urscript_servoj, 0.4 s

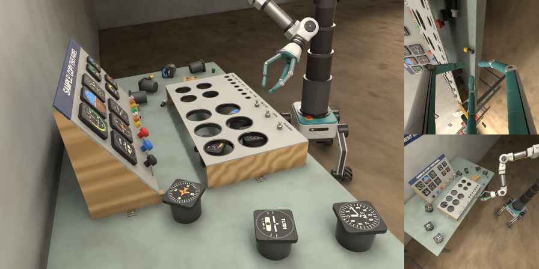R joints 68 43 -120 96 14 -80 3, 636 -367 859, 57 -56 -61, 22 81 -54, 38, tips 0 -24 199, 22 13 200, -23 13 200. Torso joints 487. Base. Camera 1819 -525 1392, -84 -9 -53, -6 100 -8
servoj([1.1783, 0.7477, -2.1000, 1.6675, 0.2424, -1.4010, 0.0480])
rq_move(199)
set_thumb([0.000, -0.024, 0.199])
set_index([0.022, 0.013, 0.200])
set_middle([-0.023, 0.013, 0.200])
set_torso([0.487])
set_base([0.000, 0.000, 0.0000])

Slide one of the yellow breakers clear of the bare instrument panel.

servoj([1.2141, 0.5483, -2.1348, 1.5012, 0.5681, -1.5644, -0.3620])
rq_move(234)
set_thumb([0.000, -0.010, 0.199])
set_index([0.014, 0.008, 0.200])
set_middle([-0.011, 0.006, 0.200])
